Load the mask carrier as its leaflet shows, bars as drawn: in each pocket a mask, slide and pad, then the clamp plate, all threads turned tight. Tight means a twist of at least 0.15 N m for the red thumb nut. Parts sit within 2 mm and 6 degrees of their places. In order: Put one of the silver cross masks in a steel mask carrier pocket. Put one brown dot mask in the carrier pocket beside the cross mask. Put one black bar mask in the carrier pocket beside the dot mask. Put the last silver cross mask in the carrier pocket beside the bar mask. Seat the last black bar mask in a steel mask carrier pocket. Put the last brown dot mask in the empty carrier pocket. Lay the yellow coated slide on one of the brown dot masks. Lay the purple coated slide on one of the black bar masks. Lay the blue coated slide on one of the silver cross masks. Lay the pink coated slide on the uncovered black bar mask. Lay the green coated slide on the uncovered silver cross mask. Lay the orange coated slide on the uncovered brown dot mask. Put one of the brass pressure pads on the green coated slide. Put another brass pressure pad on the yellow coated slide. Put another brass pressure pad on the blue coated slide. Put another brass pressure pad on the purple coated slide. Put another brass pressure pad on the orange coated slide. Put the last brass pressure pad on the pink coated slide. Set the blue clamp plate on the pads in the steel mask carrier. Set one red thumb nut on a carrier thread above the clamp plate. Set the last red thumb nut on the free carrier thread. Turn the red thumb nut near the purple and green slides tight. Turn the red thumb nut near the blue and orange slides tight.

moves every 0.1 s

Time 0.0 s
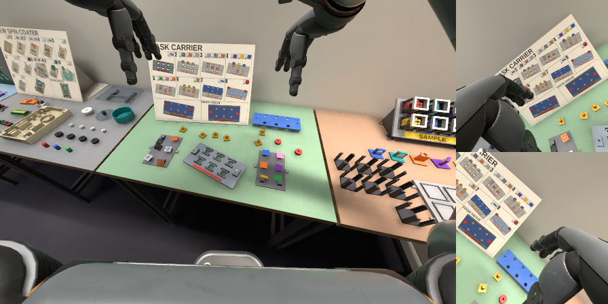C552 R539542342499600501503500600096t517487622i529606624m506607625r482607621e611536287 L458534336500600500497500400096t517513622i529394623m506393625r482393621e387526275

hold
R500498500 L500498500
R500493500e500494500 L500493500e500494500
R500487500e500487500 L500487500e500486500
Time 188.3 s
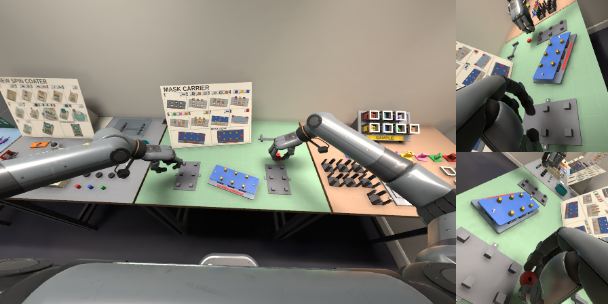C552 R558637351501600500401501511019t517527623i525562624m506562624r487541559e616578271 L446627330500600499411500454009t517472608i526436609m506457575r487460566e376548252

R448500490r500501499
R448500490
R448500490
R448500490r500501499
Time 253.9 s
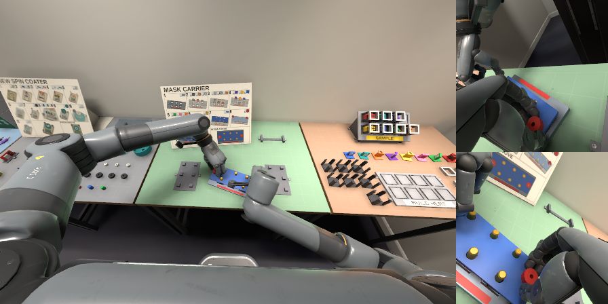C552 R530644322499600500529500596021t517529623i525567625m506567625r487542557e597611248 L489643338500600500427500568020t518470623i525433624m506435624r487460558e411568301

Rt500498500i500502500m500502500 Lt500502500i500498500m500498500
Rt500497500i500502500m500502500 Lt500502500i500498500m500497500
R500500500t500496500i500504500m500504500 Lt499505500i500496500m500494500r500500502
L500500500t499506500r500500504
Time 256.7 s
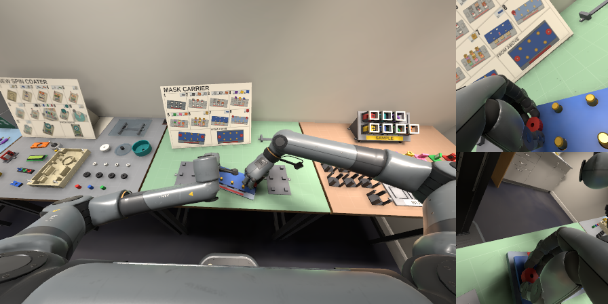C552 R531644323497600499413497451017t517532622i525566624m506565623r487540564e613569281 L489643338500600501506501400018t517470623i525436624m506436624r487460565e407598277

R500499500500502500500m500488495r500500497 L500500499500502500500t503473488m500515493r500500497
R500499499500505500500t503527489i499483495m500486495r500500497 L500500499500505500500t504472489i499516495m500516494r500500497
R499499499500509500500 L500500499500509500500i499517495r500500497
R499499500500514500500t504527489r500500497 L500499499500514500500r500500497
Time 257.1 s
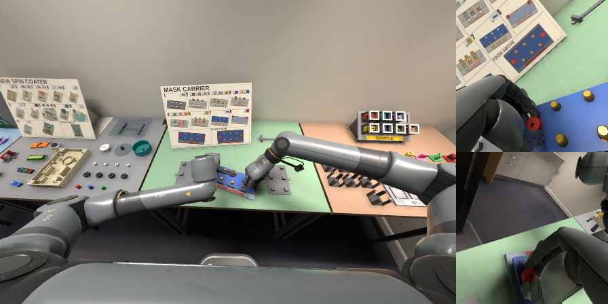C552 R531644323498600499408497461016t516532622i525565624m506564623r487540561e614568280 L489643338500600501496501400016t517469623i525436624m506436624r487460561e405597276

R500500500500517500500 L500500499500518500500t503472488r500500497e485485500
R500500500500518500500 L500500499500519500500
R500500500500519500500r500501498 L500500499500518500500r500499497
R500500500500519500500 L500500500499518500500
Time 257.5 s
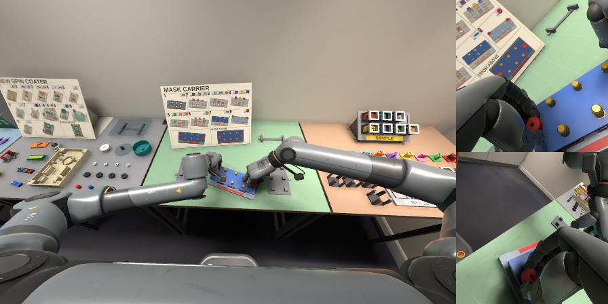C552 R531644323497600500401497484016t516532622i525565624m506564624r487540559e618567275 L489643338500600501472501404016t517469622i525436625m506436624r487460559e399591276

R500500500500518499500 L500500500499518500500
R500500500500517499500t505528488r500501499 L500500500500518500500r500499499
R500500500500518500500 L500500500500518500500
R500500500501518500500 L500500500500518500500
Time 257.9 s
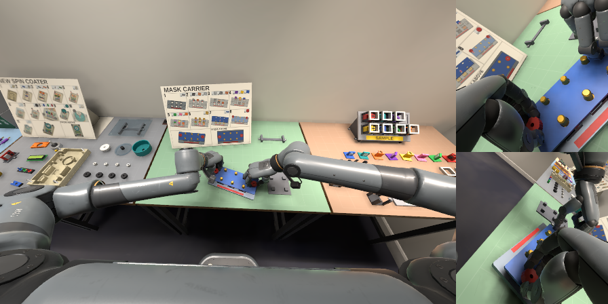C552 R531644323498600500401498515016t516532622i525565624m506564624r487542557e621566270 L489644338500600501444501417016t517469623i525436625m506437624r487458557e395584277

R500500499500518500500r500501499 L500500500500518500500
R499500499500518500500 L500500500499518500500
R499500499500518500500 L500500500499518500500e496479510
R499500499500518500500 L500500500500518500500
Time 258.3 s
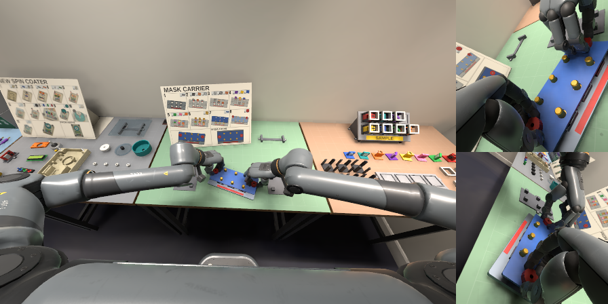C552 R531644323498600501409498541016t516531623i525564624m506564623r486543557e623568265 L489644338500600500423500436016t517469623i525437625m506437624r487458557e393577280

R499500499500518500500 L500500500500518500500
R499500499500518500500 L500499500500518500500
R499500499500518500500 L500500500500518500500
R499500499500518500500 L500500500500518500500
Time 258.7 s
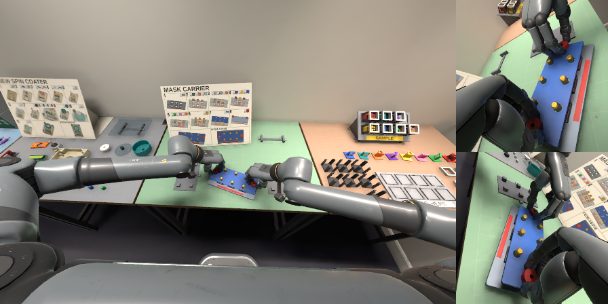C552 R531644323498600502424498565016t516532623i525564624m506564624r486543556e623575258 L489644338501600500409501459016t519469623i525436625m506438624r487458557e393568285

R499500499500515500500e497514491 L500499500499515500500
R499500499500510500500 L500499500499510500500
R499500499500507500500 L500500499500507500500t500472488m500513494r500499500
R499500499500506499500 L500500499500506501500
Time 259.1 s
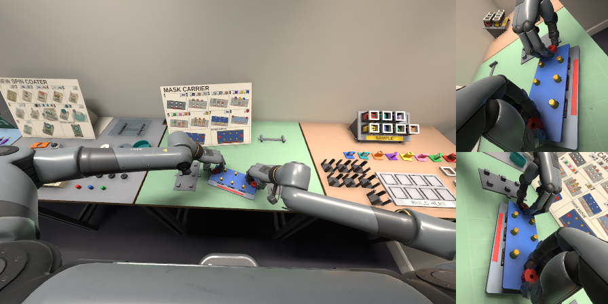C552 R530644323498600502435497576016t516532623i525564624m506564624r486543556e622580255 L489644338501600500404501473016t519469623i525436625m506438624r486458557e394564288

R500500499500499500500 L500500500500499500500
hold
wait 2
Lt499472488
hold
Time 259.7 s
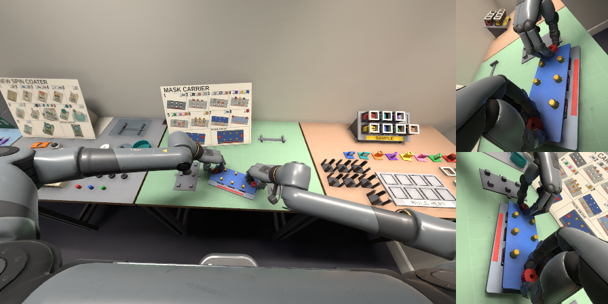C552 R531644323498600502433497574016t516532623i525564624m506564624r486543556e622580255 L489644338501600500404501470016t519469623i525436625m506438624r486457557e394564288

R499500500500503500500
R499499500500506500500
R499499499500511500500
R499500499500516500500
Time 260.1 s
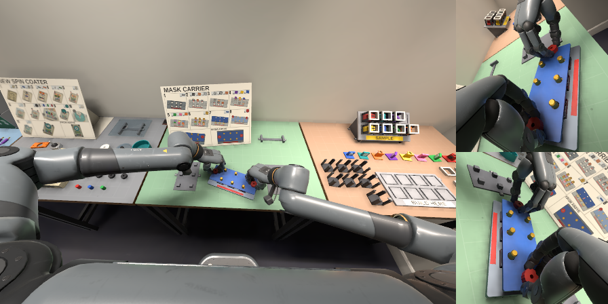C552 R530644323498600503443497582016t516532622i525564624m506564624r486543556e621583253 L489644338501600500404501470016t518470623i525436625m506438624r486457557e394564288

R499500499500518500500
R499500499500519499500
R499500499499519499500
R499500499499519500500 Lt498472488
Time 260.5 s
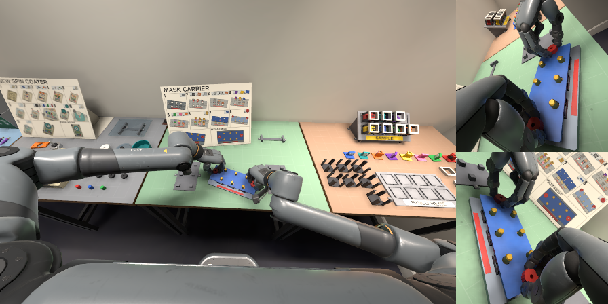C552 R530644323499600502469497595016t516532622i525564624m506564624r486543556e616593250 L489644338501600500405501470016t518469623i525436625m506438624r486457557e394564288

R499500499500519500500e486518498
R498500499500519499500
R498500499500519499500
R499500499500519500500
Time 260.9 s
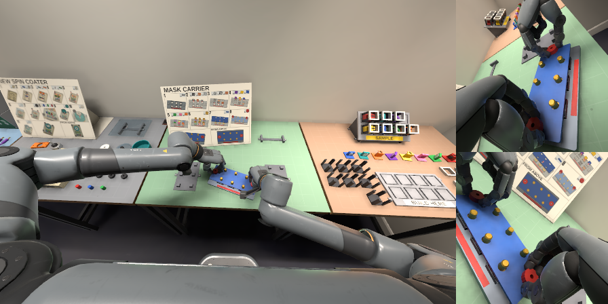C552 R530644322500600503497497600016t516532622i525564624m506564624r486543556e609601249 L489644338501600500405501470016t517470623i525437625m506438624r486457557e394564288

R499500499499519500500
R499500499499519500500
R499500499500519499500
R499500499500518499500e481513505
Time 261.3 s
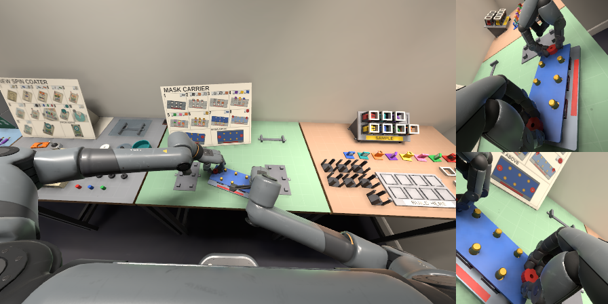C552 R530644322501600503526497597016t516532622i525565625m506564624r486543556e601608249 L489644338501600500405501470016t517470623i525437625m506438624r486457557e394564288

R499500499499511500500
R499500499499504500500
hold
hold
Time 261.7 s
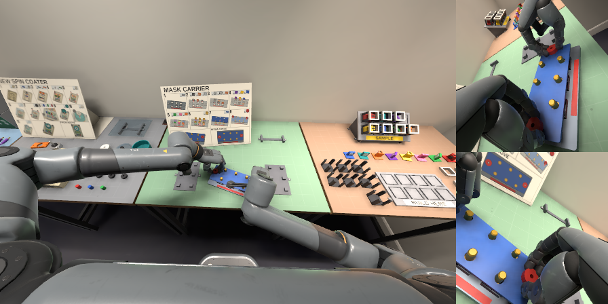C552 R530644322501600503533497595016t516532622i525565625m506564624r486543556e598610250 L489644338501600500405501470016t517470623i525437625m506438624r486457557e394564288

L500499500500504500500
L500499500500507500500
L500500500500510500500
L499500500500513500500
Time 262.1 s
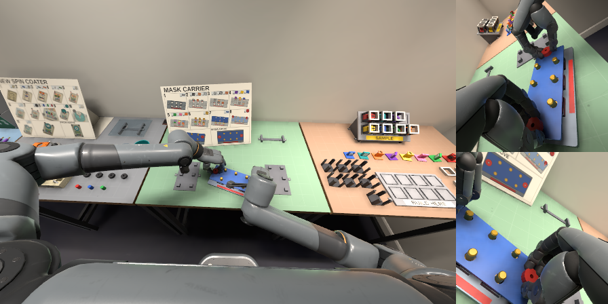C552 R530644322501600503532497595016t516532622i525565625m506564624r486543556e598610250 L489644337501600499402501479016t517470623i525437625m506438624r486457557e395563289

L499500501500514501500
L500500501500513501500
L500500500500509500500
hold
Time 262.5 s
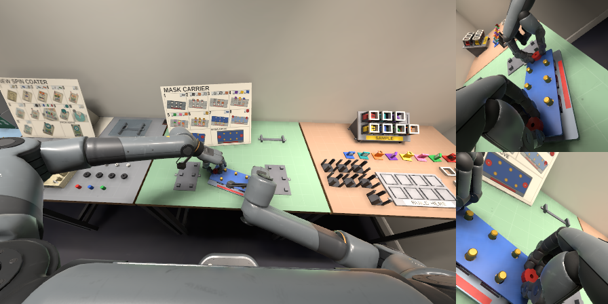C552 R530644322501600503532497595016t516532622i525565625m506564624r486543556e598610250 L489644338501600499400501496016t517469623i525436625m506438624r486457557e397562292

hold
hold
Rt506527489
hold
hold
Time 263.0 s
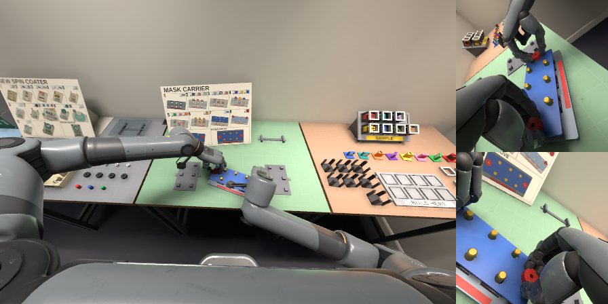C552 R530644322501600503532497595016t517532623i525565625m506564624r486543556e598610250 L489644338501600499400501496016t517469623i525436625m506438624r486457557e397562292

R499499499t502514495i499491497m500493497 L500500500500495500500
Rt499500500i500499500m500500501 L500500500500489500500
Rt499499500i500501500m500501500 L500500500500488500500
Rt499499500i500501500m500501500 L500500500500490500500
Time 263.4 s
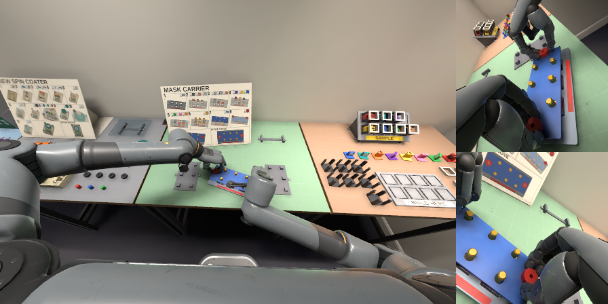C552 R530644322501600503532497595020t516530623i525566625m506566625r486543556e598610250 L489644338501600499401501483016t515470622i525437625m506437624r486457557e395562290

Rt500498499i500501499m500502499 L500500500500494500500
R500500500500498500500t500497500i500502500
R500499500500487500500t500493501i501506500m500506500r500499504
R501499500500474500500t501493501m500507500r500499505
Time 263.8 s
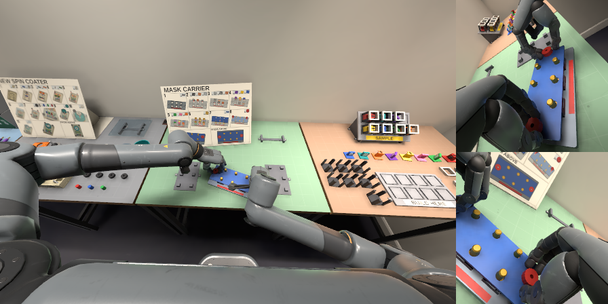C552 R530643322501600503519497598029t516526623i526571625m506570624r487542558e601609250 L489644337501600499403501478016t514469622i525437625m506437624r486457557e395562290

R502498500500461500500i500503500m500506500r500499505
R502498500500450500500m500501500r500499505e546450504
R502498501500444500500i500499500m500498500r500499505
R502499501500444501500r500499504
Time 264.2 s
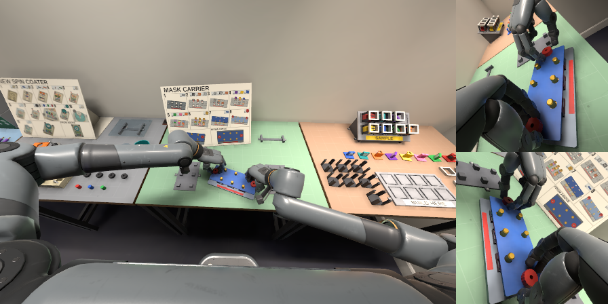C552 R530643322500600502446498584034t517522623i526572625m506573624r487541565e618589252 L489644338501600499403501478016t514470622i525437624m506437624r486457557e395562290

R502499501500450501500
R502499502500458501500r500500501 Lt504472489
R502500502499461501500
R502500502499461500500
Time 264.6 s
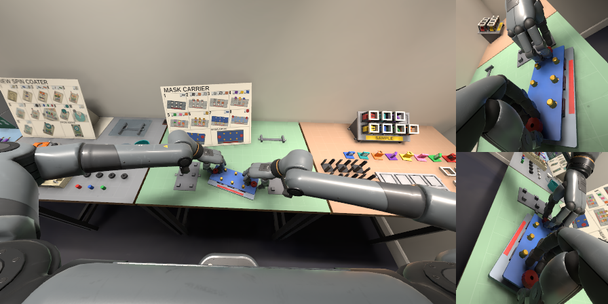C552 R531643323499600501406498534034t517522623i526572625m506572624r487540566e623568264 L489644338501600499403501478016t515470622i525437625m506437624r486457557e395562290

R502499503500462500500
R500499502500462500500
R499500501499460500500
R499501501499460501500t500502501i500496500m500498501
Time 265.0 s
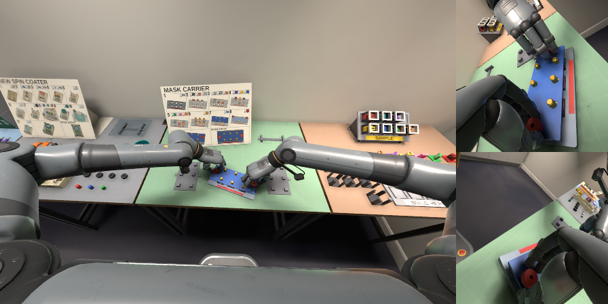C552 R531643323499600501401499484034t517522623i526572625m506572624r487540566e618564276 L489644338501600499402501478016t515470622i525437625m506437624r486457557e395562290

R499501501499468501500t500508501i499491500m500492501
R499501501499479500500t500511500i499488500m500489500
R500501500499490499500t500505499i500497499m500498499
R500500500500497500500t501514496i499493498m500494497r500500498 Lt505472489
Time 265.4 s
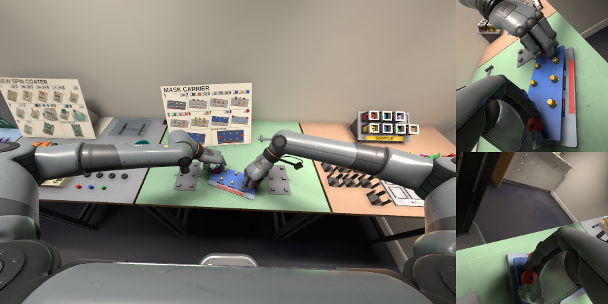C552 R531644323498600499413498451021t517528624i525565625m506566625r487540566e613567283 L489644337501600499402501478016t515470622i525437625m506437624r486457557e395562290

Rt503526490i499488495m500489494r500500497
Rt504532487i499484495m500485494
R500500501500501500500i499485494r500500497
R499499501500503500500i499484495m500485494r500500497
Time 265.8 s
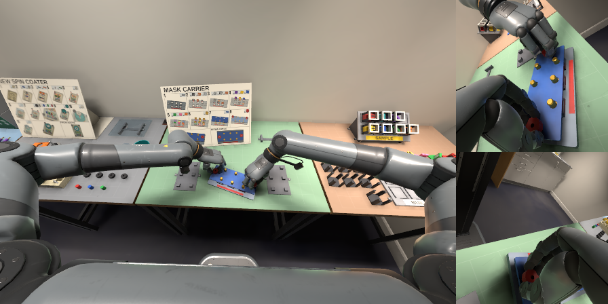C552 R531644323498600499412497452016t517531623i525563624m506565624r487541563e613567283 L489644338501600499402501478016t515470622i525437625m506437624r486457557e395562290

R499499501500507499500
R500500501500512499500r500500497
R500500501500516500500t503530487
R500500501500518500500
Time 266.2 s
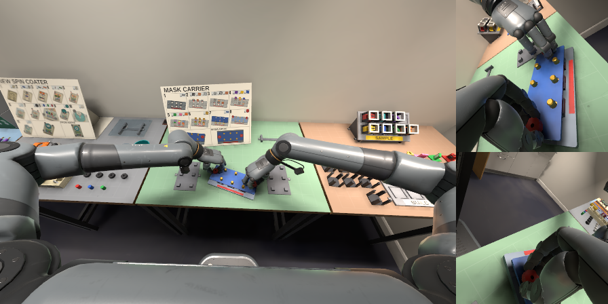C552 R531644323498600499405498470016t517531623i525563625m506565624r487541559e615566280 L489644338501600499402501478016t515470622i525437625m506437624r486457557e395562290

R500500501500519500500i499484494r500501498
R500500501501519500500
R500500501501518500500
R500500501500518500500m500484493r500501498 Lt505471489i499516494
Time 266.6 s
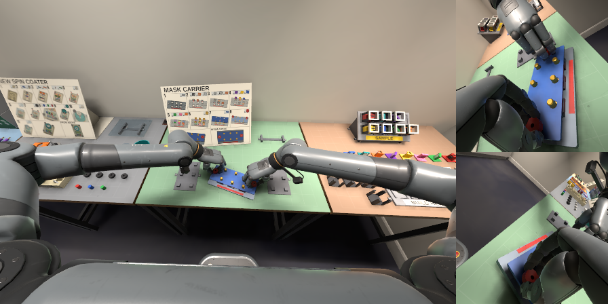C552 R531644323498600500400498497016t516531623i525563624m506565624r487542558e619564275 L489644338501600499402501478016t515470622i525437625m506437624r486457557e395562290

R500500501500519500500
R500500501500519500500e506497490
R500500501500518500500
R500500501500518500500
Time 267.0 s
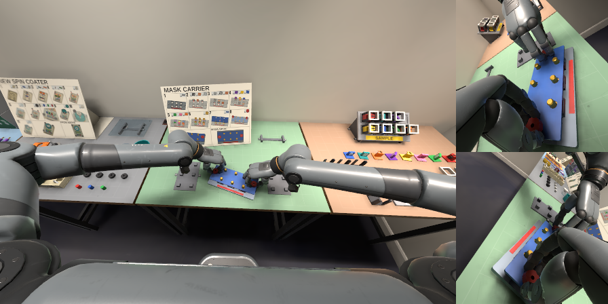C552 R531644323498600500403498525016t515531623i525562624m506565624r486542556e622563270 L489644338501600499402501478016t516470623i525437624m506437624r486457557e395562290

R500500501501519500500
R500499501501519500500
R500499501500518500500 Lt506472489i499515494m500513495
R500500502500518500500t508530487r500501500
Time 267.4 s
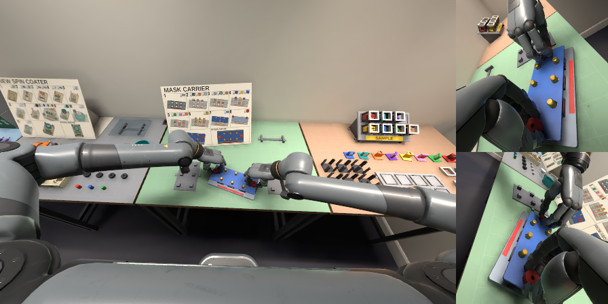C552 R530644323498600501414498550016t513531623i525562624m506565624r486542556e624568264 L489644338501600499402501478016t516470623i525437624m506437625r486457557e395562290

R500500502500518500500
R501499501500518499500
R500499501500519499500
R500500501501519500500t509529488m500485494
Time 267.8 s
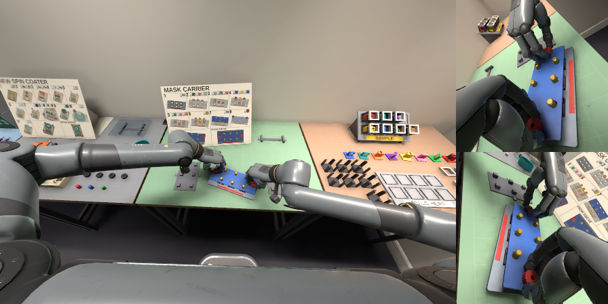C552 R530644323499600501428498569016t513531623i525562624m506565624r486543556e623577258 L489644338501600499402501478016t517470623i525437624m506437625r486457557e395562290

R501499501501517500500
R501499501500513499500
R500500500500495500500
Rt511529488i499485495
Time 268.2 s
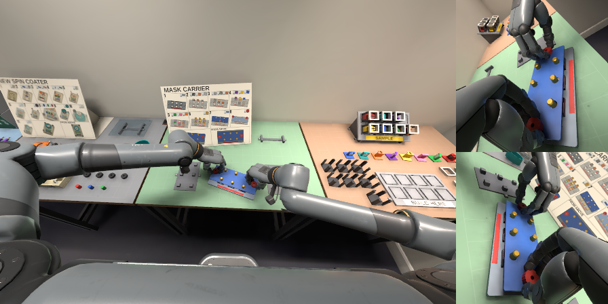C552 R530644323498600502437497577016t514531623i525562624m506564624r486543556e622581255 L489644338501600499402501478016t517470623i525437624m506437625r486457557e395562290

hold
hold
hold
R500500500500504500500
R500500500500507500500
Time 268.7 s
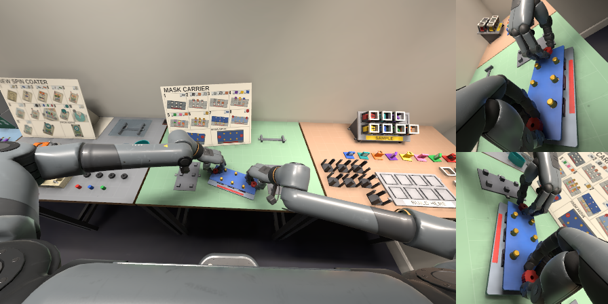C552 R530644323498600502434497575016t516531623i525563624m506564624r486543556e622580255 L489644338501600499402501478016t517470623i525437624m506437625r486457557e395562290

R500500500500509500500
R500500500500511500500t508528489i499486495m500486494
R500500500500512500500
R500500500500512500500
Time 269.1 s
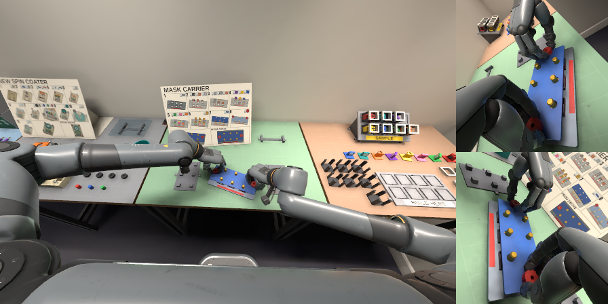C552 R530644323498600503448497585016t516531623i525562624m506564624r486543556e620585253 L489644338501600499402501478016t517470623i525437624m506437625r486457557e395562290

R500500500500512499500
R500500500500511499500
R500500500500507500500m500486494
Rt507527489
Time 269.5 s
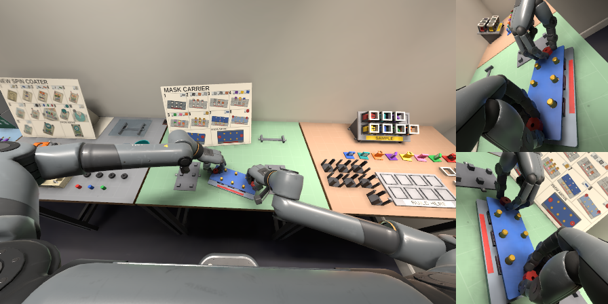C552 R530644322499600503460497592014t521532623i525561624m506565625r486543556e618590252 L489644338501600499402501478016t517470623i525437624m506437625r486457557e395562290

Rt502525489m500485493
hold
hold
R502500500500504499500t501526489m500484493
R502500500500507500500
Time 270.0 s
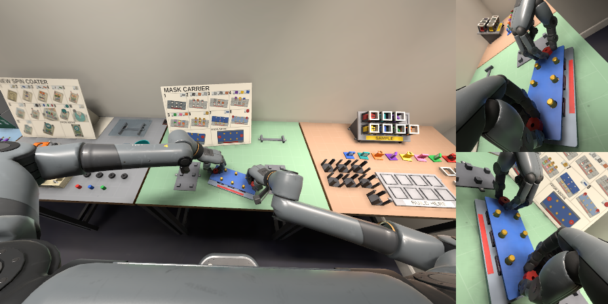C552 R530644322499600503462497593014t520533623i525561624m506565624r486543556e617591251 L489644338501600499402501478016t517470623i525437624m506437625r486457557e395562290

R501500501500509500500
R501500501500510499500
R501500501500511499500e493509501
R502500501500512500500
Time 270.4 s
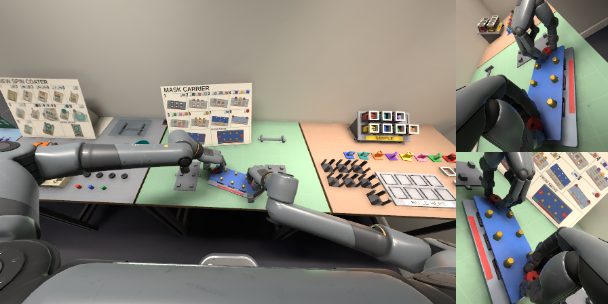C552 R529644322499600503474497596014t518533623i525560624m506566625r486543556e614595251 L489644338501600499402501478016t517470623i525437624m506437625r486457557e395562290

R502500501500511500500
R503500501500510499500t500523490i499491496m500482491
R503500500500507499500
R504500500t499522491
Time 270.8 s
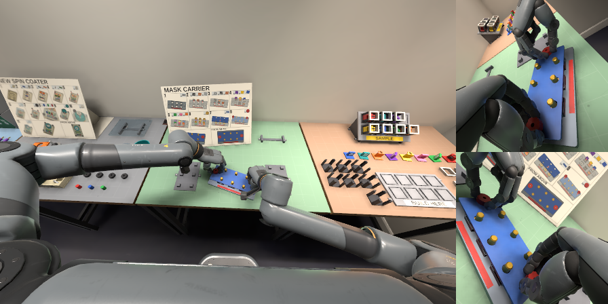C552 R529644322499600503489497599010t520535622i524557623m506566624r486543556e611599251 L489644337501600499402501478016t517469623i525437624m506437625r486457557e395562290

hold
Rt499524490m500481491
hold
Rt499524490 Lt505471488i499516494m500514494
Rm500480491
Rt498523490
Rt498518493i500495498m500485494
R504499500t499506498i500498499m500495498
R504497501t500499500i500501500m500501500
R504494501t500499500i500501500
